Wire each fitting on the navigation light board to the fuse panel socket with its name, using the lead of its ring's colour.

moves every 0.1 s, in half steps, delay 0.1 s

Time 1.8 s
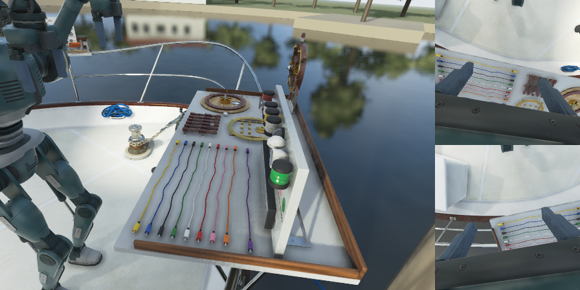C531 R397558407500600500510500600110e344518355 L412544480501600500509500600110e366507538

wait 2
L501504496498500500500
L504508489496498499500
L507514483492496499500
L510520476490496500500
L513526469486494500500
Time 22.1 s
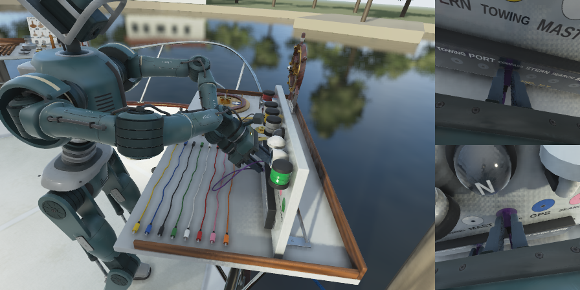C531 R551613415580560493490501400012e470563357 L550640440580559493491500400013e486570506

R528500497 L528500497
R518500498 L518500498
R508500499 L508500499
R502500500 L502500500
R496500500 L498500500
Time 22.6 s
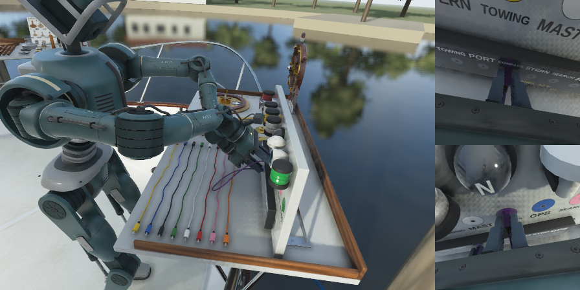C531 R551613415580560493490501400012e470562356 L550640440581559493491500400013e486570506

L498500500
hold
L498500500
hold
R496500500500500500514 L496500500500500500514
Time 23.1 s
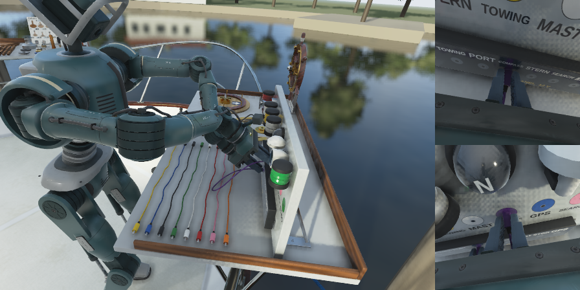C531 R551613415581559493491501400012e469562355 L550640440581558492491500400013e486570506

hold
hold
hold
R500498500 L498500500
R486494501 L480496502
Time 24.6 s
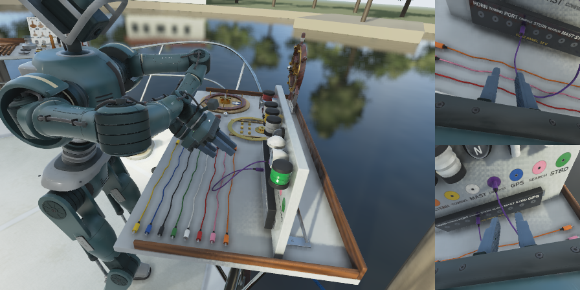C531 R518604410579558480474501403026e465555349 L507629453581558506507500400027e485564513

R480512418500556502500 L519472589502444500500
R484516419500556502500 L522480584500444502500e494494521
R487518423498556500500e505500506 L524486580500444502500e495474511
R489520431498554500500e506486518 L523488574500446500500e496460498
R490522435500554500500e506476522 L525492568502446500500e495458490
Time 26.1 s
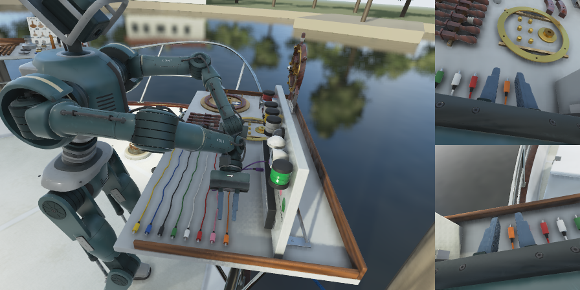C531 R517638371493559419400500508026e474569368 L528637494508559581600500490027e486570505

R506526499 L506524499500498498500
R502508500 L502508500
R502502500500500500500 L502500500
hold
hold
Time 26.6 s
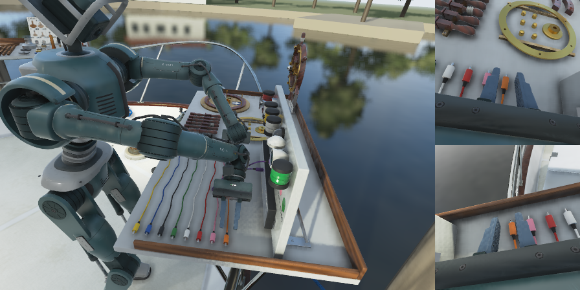C531 R518641371492559419400500509026e475572370 L529640493507559581600500491027e486573503

R498516498 L502516504
R498532498 L505534506
R498542498 L505542506500502502500
R498538498 L504538504
R498530498 L502532502
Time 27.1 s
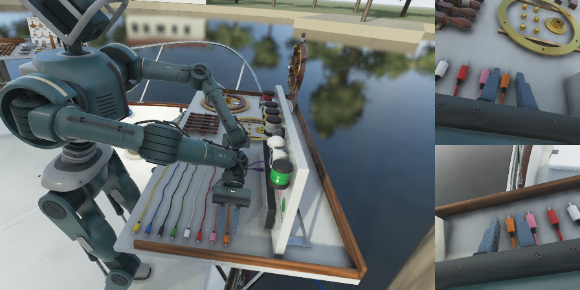C531 R517649371492559419400500509026e475577371 L530648495508559581600500490027e486578502

R500524500 L500524500
R500518500 L500518500
R500512500 L500512502
R500504500
hold
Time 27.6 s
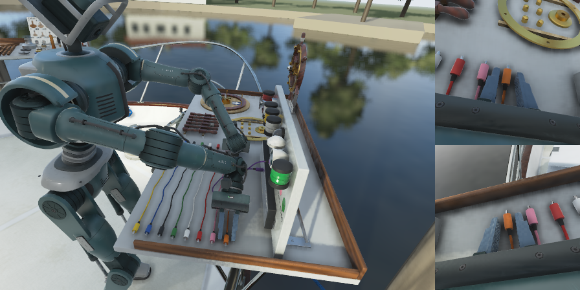C531 R517652371492559419400500509026e474580372 L530652495508559581600500490027e486581501

hold
R500504500500500500473 L500504500500500500473
hold
hold
hold
hold
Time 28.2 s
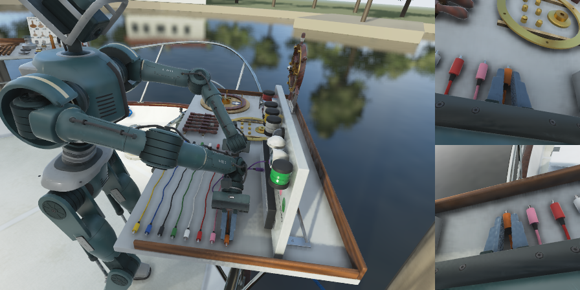C531 R518652371493558419400501509012e475580372 L530652495509558581599499490013e486581501

hold
R496494498 L494492503
R490474499 L490470501e503468510
R478450504500494500500e498450474 L482436504500506500500e503440530
R459434514500484500500 L466406505500516500500
R448434525500470500500 L461398508500530500500
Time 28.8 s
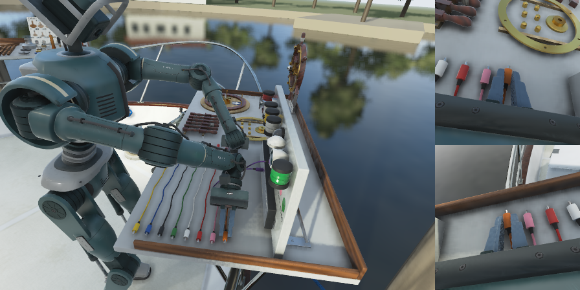C531 R514646371496559419400501506012e474571367 L527643495511559580599500486013e486570507

R451442535500456500500 L466400505500542500500
R460458544500448500500 L476414498500552500500
R469472553500446502500 L485428489500554500500
R480482562500446502500 L492442481500554500500e475438535
R487488570500444500500 L497450470500556500500
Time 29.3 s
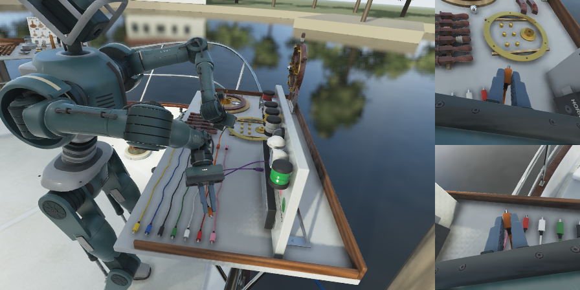C531 R503634382530559425407500463012e472559363 L520620494544559568585499447013e480550522

R489492575500444500500e505476532 L501456464502556500500
R494496581500444500500 L504460457500556500500
R498498589500444500500 L505464449500556500500
R501500592500444500500 L507468445500554500500
R503502596500444500500 L510472441500554500500
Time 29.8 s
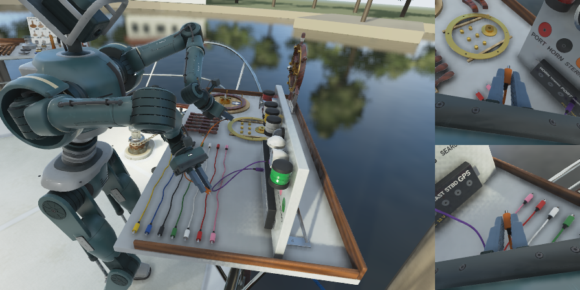C531 R501632404564558449437500422012e473555372 L520609483572558538547500412013e474541529

R508506602502444500500 L512476437500556500500
R514508605502444500500 L516478432500556500500
R520510605500444500500e502492538 L521482430498556500500e488492519
R546514582500454500500e500492526 L538496438498546498500
R584520542500474502500e500502502 L561518462500526500500
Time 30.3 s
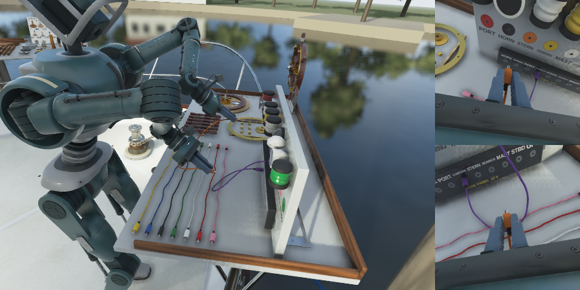C531 R504634431580558487483500401012e474553382 L525603466581558499498500400013e471539533

R613524507500490502500e504524478 L576534479500510500500
R626524490e507550463 L581538488
R611520485e504558461 L570534493
R581516484e501544474 L548526497
R549508487 L528514499
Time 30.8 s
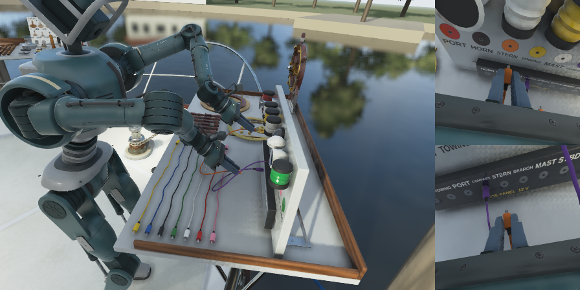C531 R532640433580559493491500400012e475564376 L544611461581558493490501400013e476546528

R522502494 L512506499
hold
hold
hold
hold
R512502495 L510498501500500502500
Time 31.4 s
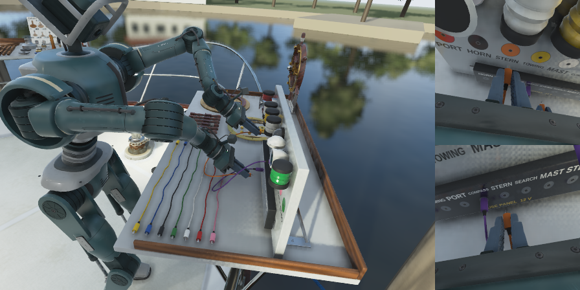C531 R536640432581559493491500400012e475565376 L546612461581558493491500400013e477547527

R524502494 L522498500
R530502495502500500500 L530500497
R530500497 L530502497
R526498498 L526500498
R522498498 L522500498
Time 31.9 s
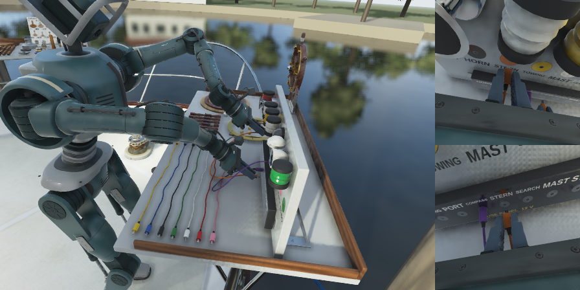C531 R543640431581559493491501400012e476566376 L553612461581558493491500400013e478547525

R522500498 L522500498
R524500498 L522500498
R524500496 L524498498
R528500495 L528500497
R534502495 L530500497
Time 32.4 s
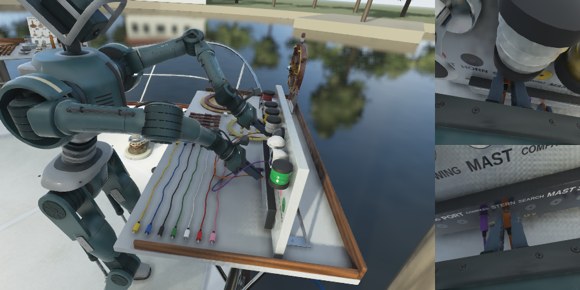C531 R546640431580560493491501400012e476567377 L557612460580559493491500400013e479548523

R534502495 L530500497
R530500495500500496500
R528500495
R518500496 L518498500
R508500497 L508498501
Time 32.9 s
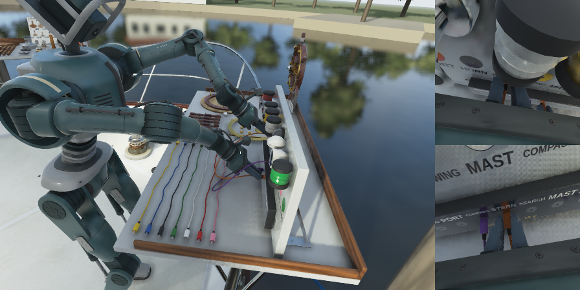C531 R547640431580560493491501400012e476567378 L557612460580560493491501400013e479548523

R502500498 L500498500
R498500498 L496498500
R496500498 L496498500
hold
hold
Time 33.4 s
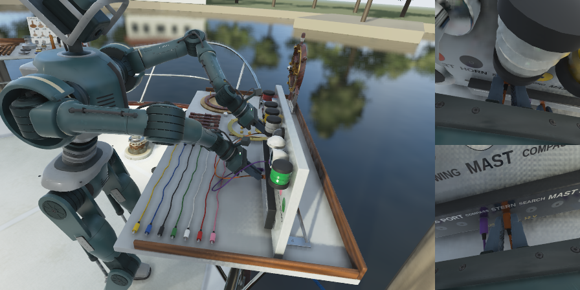C531 R547640431581558494491501400012e476567377 L557612460581559493491500400013e479548524

R498500498500500500514 L496498500500500500514
hold
hold
hold
R496500500 L498500500
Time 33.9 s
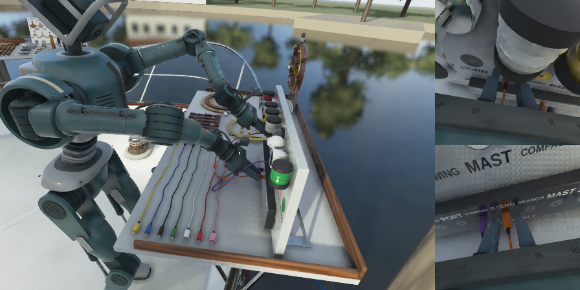C531 R547640431581558494491501400026e476567377 L556612460581559493491500400027e479548524

R478496502 L486496501
R456492504 L468490503
R423488509e497478492 L442482508e484476522
R395486512e497474494 L423476509e479470528
R381484513e498478498 L412472508e475468531
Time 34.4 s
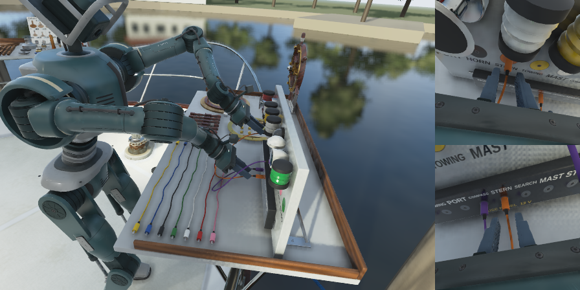C531 R531638432581558494491501400026e475563375 L545609461581558492491500400027e476544529

R379482512500502500500 L411474511
R386476503500506500500 L413476514500496500500
R399472490498512500500 L422480522500488500500
R431470454498528500500 L444490540500472500500
R462468421500544502500 L465502558500456502500
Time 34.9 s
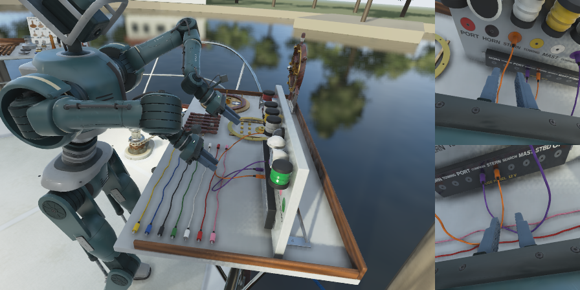C531 R504632429580558486482501402026e475560375 L524603467582558500500500400027e471539534

R482472401500552502500 L482512566502448502500
R490478400500554500500e491494465 L486516564502446502500
R493484404498556500500e493496465 L490516561500444500500
R495486408498554500500e491488471 L491518557500446500500
R498492412498554500500e490478481 L493522553502446500500
